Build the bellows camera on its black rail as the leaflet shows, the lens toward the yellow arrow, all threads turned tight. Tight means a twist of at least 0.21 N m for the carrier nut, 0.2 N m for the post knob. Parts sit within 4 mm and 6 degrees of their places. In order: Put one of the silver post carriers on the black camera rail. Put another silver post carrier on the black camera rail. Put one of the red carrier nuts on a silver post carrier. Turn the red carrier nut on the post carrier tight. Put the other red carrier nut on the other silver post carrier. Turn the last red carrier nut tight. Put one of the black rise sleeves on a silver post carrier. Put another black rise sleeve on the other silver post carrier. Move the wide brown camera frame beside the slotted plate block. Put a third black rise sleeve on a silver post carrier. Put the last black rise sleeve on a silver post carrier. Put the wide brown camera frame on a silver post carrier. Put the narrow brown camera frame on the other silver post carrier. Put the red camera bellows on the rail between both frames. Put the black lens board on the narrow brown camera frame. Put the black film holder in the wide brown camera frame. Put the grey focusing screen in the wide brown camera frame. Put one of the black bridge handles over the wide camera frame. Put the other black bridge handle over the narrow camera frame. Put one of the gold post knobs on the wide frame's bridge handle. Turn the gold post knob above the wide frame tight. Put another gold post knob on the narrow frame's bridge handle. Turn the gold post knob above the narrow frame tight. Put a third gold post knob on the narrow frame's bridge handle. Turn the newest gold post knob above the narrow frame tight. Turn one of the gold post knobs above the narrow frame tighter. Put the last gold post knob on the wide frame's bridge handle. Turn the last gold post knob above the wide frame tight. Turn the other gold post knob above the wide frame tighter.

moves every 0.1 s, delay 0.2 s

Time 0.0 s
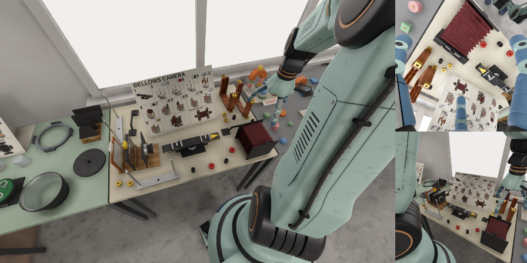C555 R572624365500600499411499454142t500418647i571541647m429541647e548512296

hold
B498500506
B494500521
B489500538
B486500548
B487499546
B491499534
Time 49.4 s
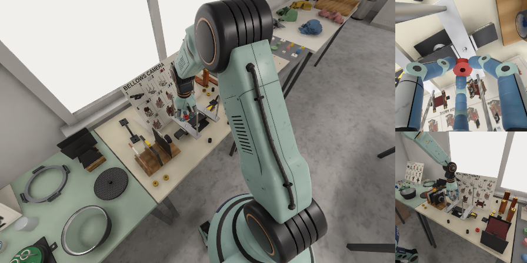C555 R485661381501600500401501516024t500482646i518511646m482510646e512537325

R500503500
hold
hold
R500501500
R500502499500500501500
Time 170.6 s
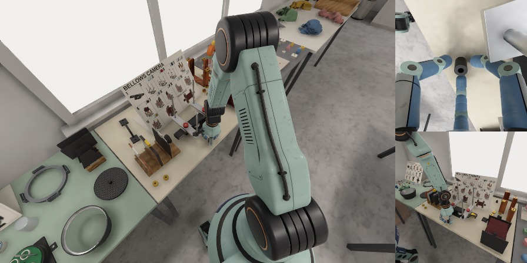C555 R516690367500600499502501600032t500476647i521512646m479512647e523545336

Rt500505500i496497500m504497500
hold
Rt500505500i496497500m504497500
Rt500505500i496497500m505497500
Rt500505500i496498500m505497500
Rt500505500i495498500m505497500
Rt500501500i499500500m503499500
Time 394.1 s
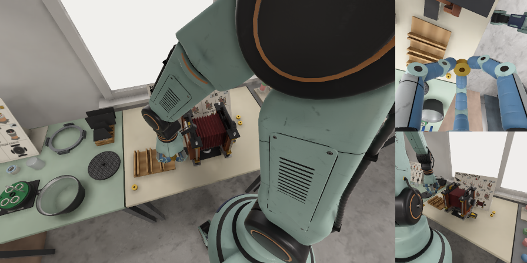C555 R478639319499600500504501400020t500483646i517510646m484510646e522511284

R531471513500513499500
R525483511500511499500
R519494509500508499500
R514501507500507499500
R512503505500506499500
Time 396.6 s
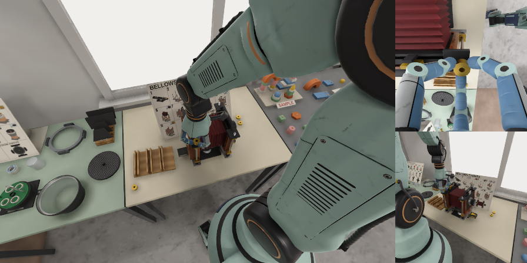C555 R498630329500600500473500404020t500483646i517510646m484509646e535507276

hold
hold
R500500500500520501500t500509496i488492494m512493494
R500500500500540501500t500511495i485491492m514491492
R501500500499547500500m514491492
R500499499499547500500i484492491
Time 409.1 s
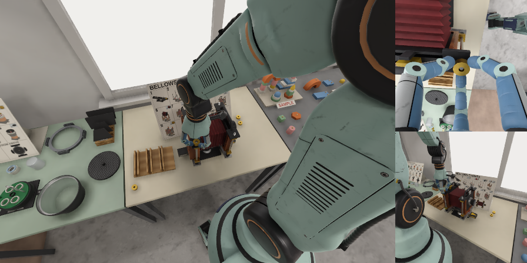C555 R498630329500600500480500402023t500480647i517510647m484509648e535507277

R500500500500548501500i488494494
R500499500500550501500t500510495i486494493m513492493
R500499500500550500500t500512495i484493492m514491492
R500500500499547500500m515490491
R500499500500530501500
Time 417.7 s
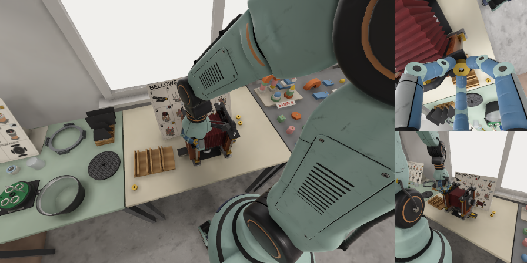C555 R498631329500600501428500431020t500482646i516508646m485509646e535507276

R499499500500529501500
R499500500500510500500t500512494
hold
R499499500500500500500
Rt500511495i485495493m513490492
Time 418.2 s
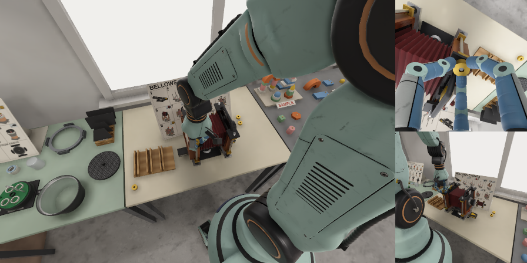C555 R498631329500600500402500478019t500483646i516508646m485509646e535507277

Rt500509496i488496494m511492494
R500500500500504500500t500503498i496499498m504497498
Rt500499500i501500500m499501500
R500500500500483500500t500497500i503501500m497502500
R500500500500459500500t500497500i503502500
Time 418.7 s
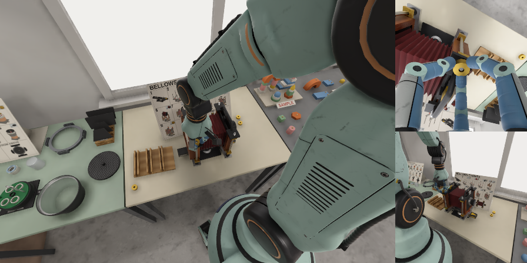C555 R498631329500600500402500482021t500482646i516508646m484510647e535507277

R500500500500449500500m498501500
R500500500501448499500i501501500
R500500500501448499500t500499500
R500500500500451500500i500501500
R500500500500469500500m499500500
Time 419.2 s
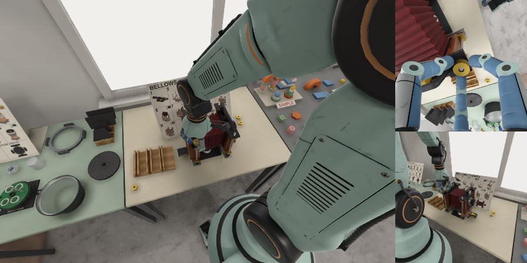C555 R498631329500600501444501417028t500478646i520510646m481511647e535507277

Rt500499500
hold
hold
R500500500500497500500t500504500i496498500m505497500
R500500500500495500500
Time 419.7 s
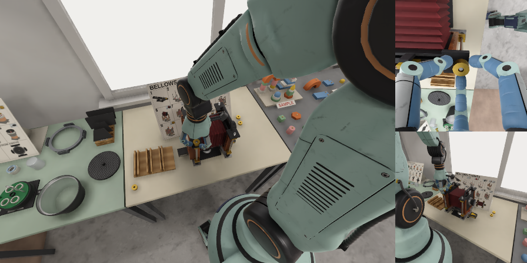C555 R498631329500600500478500403030t500477646i519511646m480511647e535507277

R500500500500498500500t500504500i496498500m505497499
R500500500500506500500t500504500i500501500m501500499
R500500500500524500500t500501499i497499499m504498498
R500500500500541500500t500506497i491495495m511494495
R500500500499548501500t500511495i485491492m516490492
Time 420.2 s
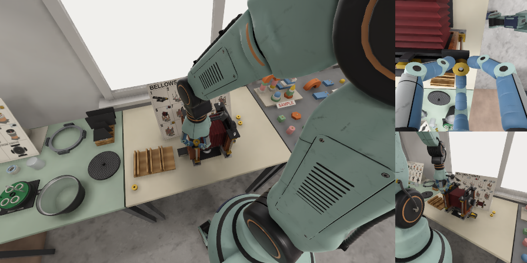C555 R498631329500600501473500404023t500481647i517510647m483510647e535507277

R500500500499550501500t500513494i484491491m517489491
R501499500500551500500m515490491
R501499500500547500500
R500499499500528500500
R500499500500510500500
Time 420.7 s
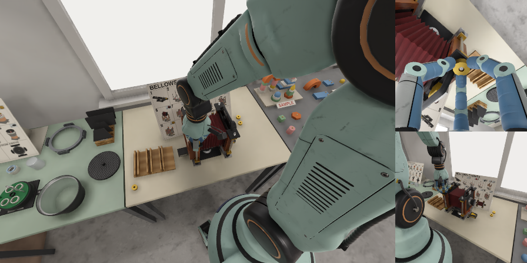C555 R498631329500600501405500469019t500482646i516509646m485508646e535507277

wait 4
R501499499
hold
hold
R500499500500505500500t500506497i492495496m508495496
Rt500499500i500499500m501500500
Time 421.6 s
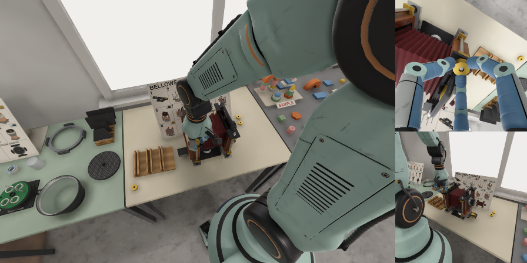C555 R498631329500600501403500478019t500482646i516509646m485508646e535507276

R501499500500484500500t500498500i502501500m498501500
R501499499500460500500t500497500i502502500m497501500
R500499499500449500500
R500500500500447499500t500499500
R500500500500447499500m499501500
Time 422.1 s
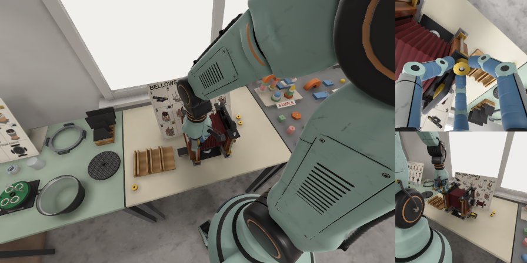C555 R498630329500600501416500446026t500479646i518510646m482510647e535507276

R500500500500451499500t500499500i501501500
R500500500501469500500m499501500
Rm499501500
R500500500500499500500
hold
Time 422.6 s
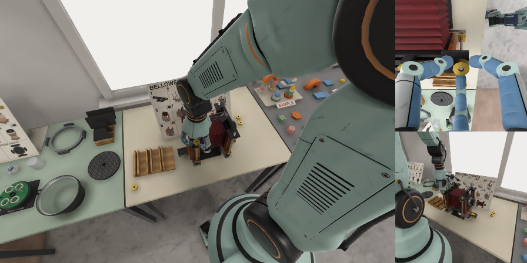C555 R498630329500600501478501403029t500478646i519511646m481511647e535507276

R500500500500499500500t500504501i496498501m505497500
R500500500500497500500
R500501500500495500500t500504500i496497500m505497500
R500501500500498500500t500506499i499499499m501500499
R500500500500506500500t500504498i494497497m506497497
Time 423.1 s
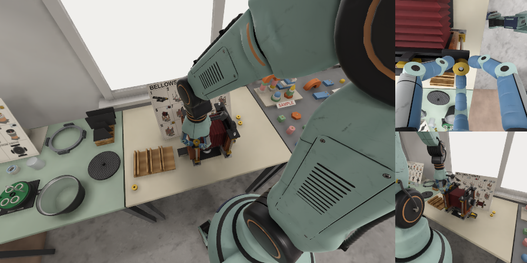C555 R498630329500600501480500402024t500480647i517510647m483510647e535507276

R500500500500524500500t500508496i488493494m512493494
R500500500500541500500t500512493i482490490m517489490
R500500500500548501500t500513494m517489490
R500500500499550501500
R501499500499551501500m515489491
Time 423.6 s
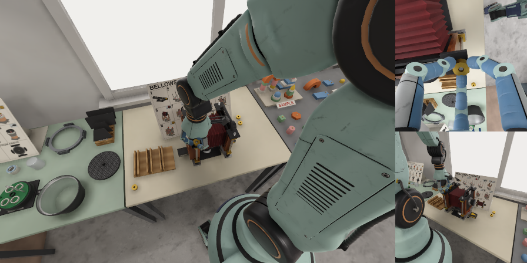C555 R498631329500600501450501413020t500483646i516509647m485510647e535507277

R500499500500547500500
R500499500500529500500
hold
hold
R500499500500500500500
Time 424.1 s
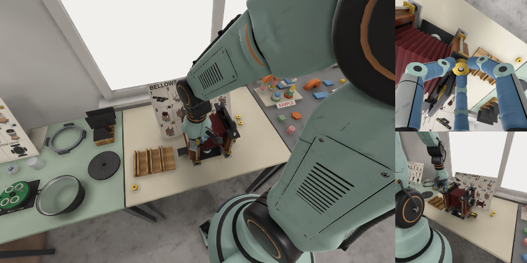C555 R498631329500600501403500477019t500483646i515509646m485509646e535507277

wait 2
R501500500500504500500t500509496i487493494m512491494
Rt500503499i496498498m504497498
R500499500500484500500t500499500i501500500m499500500
R500500500500460500500t500497500i503501500m497501500
R500500500500449500500t500496500i503501500m497502500
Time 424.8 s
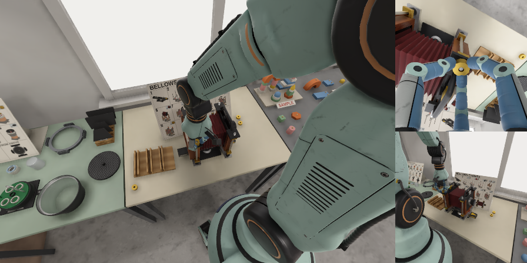C555 R498631329500600500402500478021t500482646i516510647m485510647e535507277

R500500500501447499500
R500500500501447499500t500499500
R500500500500451499500t500499500
R500500500500469500500m499500500
hold
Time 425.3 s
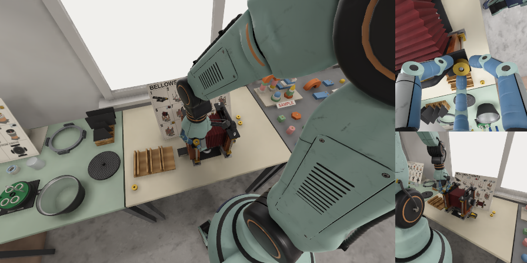C555 R498631329500600501452501412028t500478647i519511647m481511647e535507277

hold
hold
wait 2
R500501500
hold
hold
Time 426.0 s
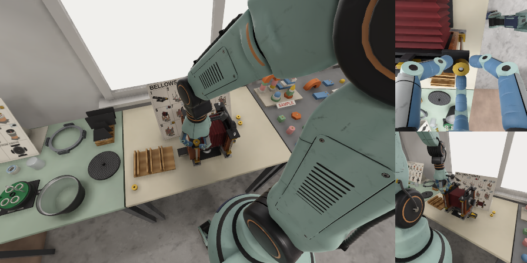C555 R498631329500600500478500403029t500477647i519511647m480512647e535507276

hold
R500500500500497500500t500505500i495497500m505497500
R500500500500494500500
R500499500500498500500t500505500i495497500m505497500
R500499500500506500500t500501499i498499499m502499499
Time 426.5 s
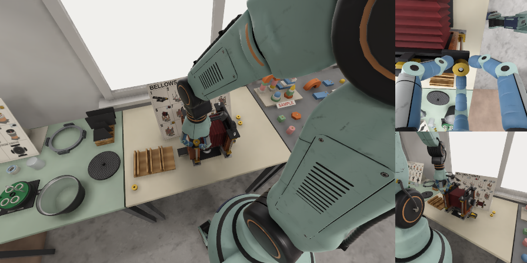C555 R498631329500600500481500402025t500480647i517510647m482510647e535507277

R500500500500524500500t500506497i492496496m508495496
R500500500500541500500t500511495i486492492m514492492
R500500500500549501500t500513494i482491490m517489490
R500500500499550501500
R500499501499550501500i482493491
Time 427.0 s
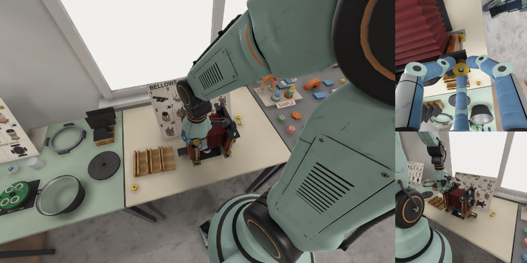C555 R498631329500600501442501418020t500482646i516507647m485510647e535507277

R500499501500547500500
R500499500500529500500m515488490
hold
R500499501500501500500t500509496i484495492m513489492
Rt500507497i486497494m511491494
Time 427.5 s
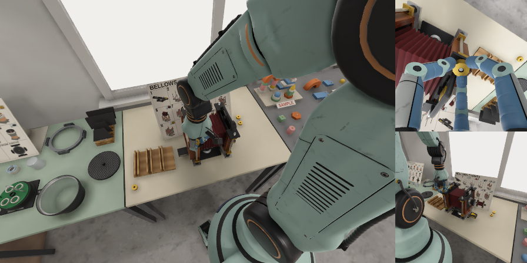C555 R499631329500600500402500478019t500483646i516507647m485510647e535507277

Rt500509497i485496493m512490493
R500499501500501500500t500507497i488496494m510492494
R500500501500504500500t500503499i496498498m504497498
Rt500499500i501500500m499501500
R500500500500483500500t500497500i502501500m497501500
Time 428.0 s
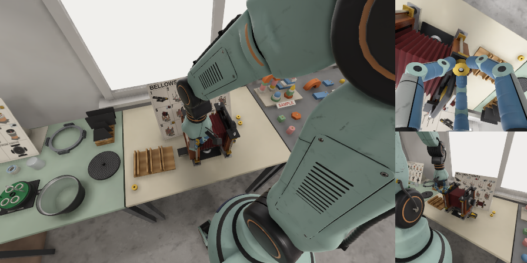C555 R498631329500600500402500480020t500482646i516508647m485510647e535507277

R500500500500460500500t500496500i502502500m497501500
R500500500500449500500
R500500500501447499500t500499500i502502500m498501500
R500500500501447499500
R500500500500451500500
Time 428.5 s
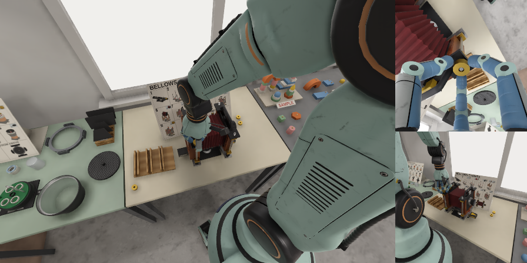C555 R498631329500600500428500430027t500478646i519510647m482511647e535507277

R500500500500470500500t500499500
R500500500500489500500
Ri500501500
hold
Rt500505500i495497500m505497500
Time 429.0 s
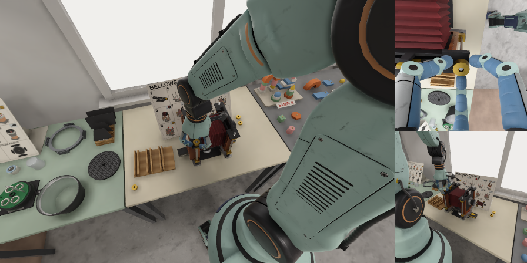C555 R498631329500600500478500402030t500477646i520511647m480512647e535507277

R500500500500497500500
R500499500500495500500t500505500i495497499m505497499
R500499500500499500500t500501500i498499499m502498499
R500500500500506500500t500505498i492496496m508495496
R500500500500524500500t500510495i486492492m514492492
R500500500500541500500t500513494i482490490m518490490
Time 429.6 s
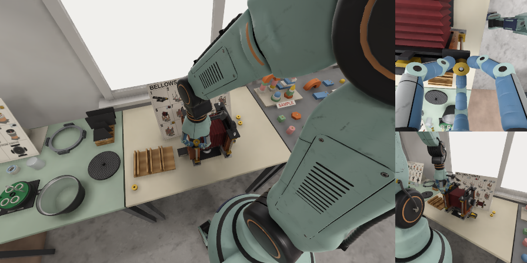C555 R498631329499600500480500402023t500481647i517509647m483510647e535507277

R500500500500548500500
R501499500500549501500m516490491
R501499500500550501500t500512494
R500499500499547500500
R500499500499529500500
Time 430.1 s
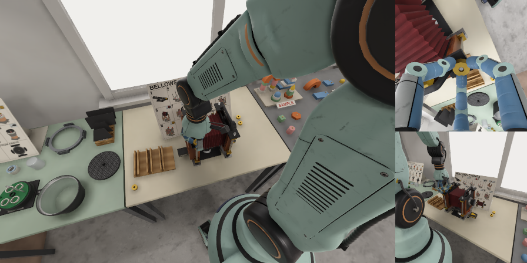C555 R498631329500600501422500438020t500483646i516508646m485510646e535507277

hold
Rt500510496i485493493m513492493
R500499500500500500500t500508496i487494494m511493494
hold
R500499499500501500500t500506497i490495495m508495496
R500499499500504500500t500502499i497498499m503498499
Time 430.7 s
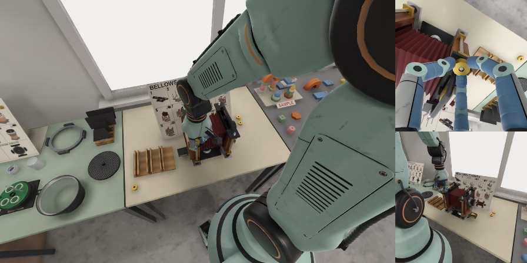C555 R498631329500600500402500478020t500482646i516508647m485509646e535507277

Rt500499500i501501500m499500500
R500499500500483500500t500497500i503502500m498501500
R500500500500460500500t500497500i503502500m497502500
R501500500501450500500
R501500500501448500500i502501500
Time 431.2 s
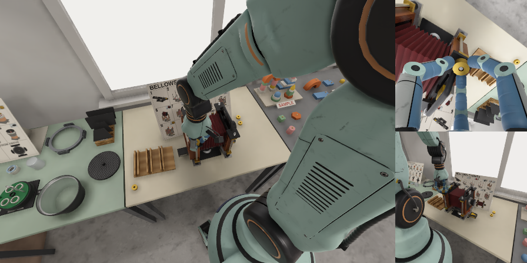C555 R498631329500600500411500454026t500479646i519510647m482511647e535507277

R500500500500447499500t500499500
R499500500500451499500i500501500
R500500500500469500500
hold
hold
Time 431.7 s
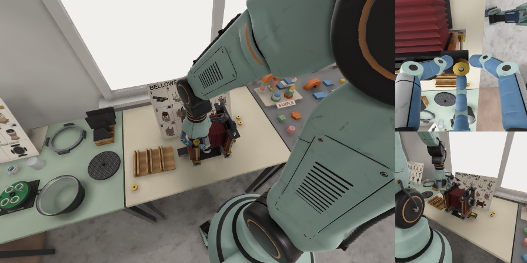C555 R498631329500600500474500403030t500477646i520511647m481512647e535507277

R500500500501500500500
hold
hold
R500500500500497500500t500504500i495497499m505496499
R500500500500495500500
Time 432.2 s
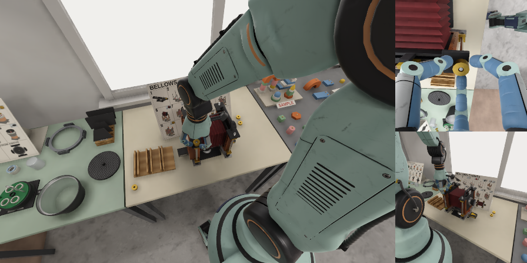C555 R499631329500600501478501402030t500477646i520512647m481512647e535507276

R500500500500498500500t500505500i495497500m505497500
R500500500500506500500t500505500i501500500m500500499
R500500500499524500500t500502499i496498498m504498498
R500501500499541500500t500507496i489495494m511493494
R500501500500549500500t500511494i483492491m516489491
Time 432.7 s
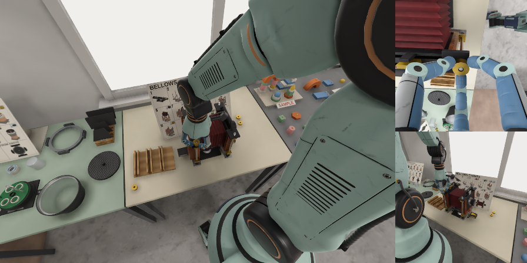C555 R498631329500600501473501404023t500482647i517509647m483510647e535507276

R500500500500550500500t500512494i484492491m516488490
R500500500500550501500m515489491
R500500501500547501500i485492492
R500499501500529500500
R500499500500510500500m514488492
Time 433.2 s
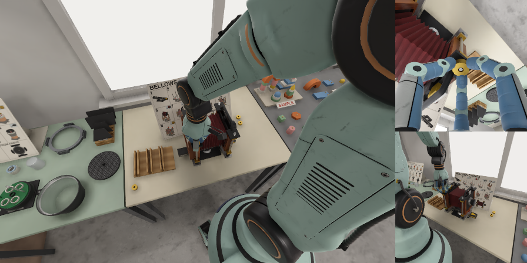C555 R498631328500600501408500462019t500483646i515509645m485510646e535507277

hold
hold
hold
R500500501500504500500t500508496i488494494m511491494
Rt500503499i496498498m504497498
R500499500500484500500t500499500i501501500m499501500
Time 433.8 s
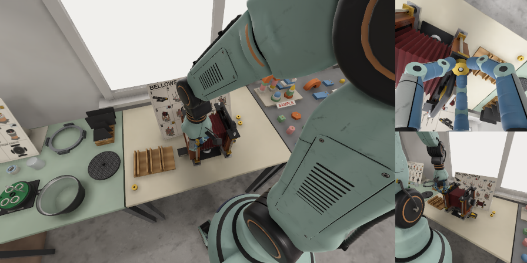C555 R498631328500600501402500478019t500483646i515509646m485510646e535507277

R501500500500460500500t500497500i502502500m497502500
R501500500500449499500i502501500
R500500500500448499500
R499500500500447499500
R500500500500451500500m499500500
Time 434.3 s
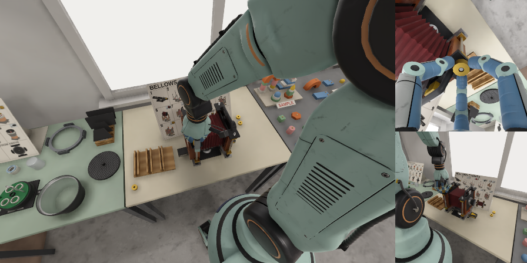C555 R498631329500600501422500438025t500479646i517511646m483511646e535507277

R500500500500469500500t500499500i501500500m498500500
R500500500501489500500
R500500500t500499500i501501500
hold
Rt500504500i497498500m503497500
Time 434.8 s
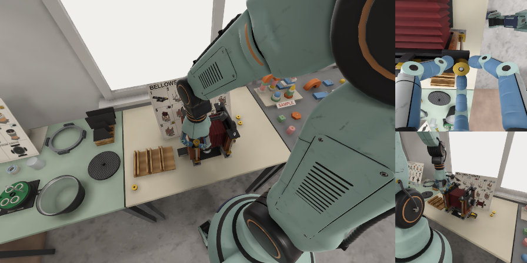C555 R498631329500600501478500402028t500478646i519511646m481512646e535507277

R500500500500497500500
R500500500500495500500m504498500
R500500500500499500500t500499500i497498500m504498500
R500500500500506500500t500502499i498499499m502499499
R500500500499523500500t500507497i492496496m508495496
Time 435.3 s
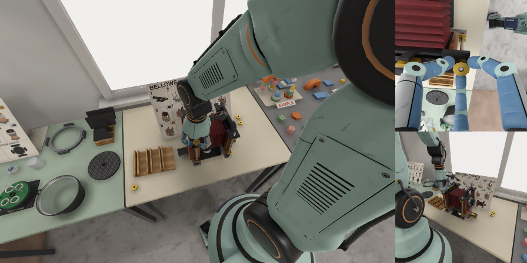C555 R498631329500600501482501402023t500481646i517510646m483510647e535507276

R500500500499541500500t500512495i486493493m514492492
R500500500500549500500t500512495i484492492m515490491
R500500500500550501500
R500500500500550501500i485494492
R500499500500546500500
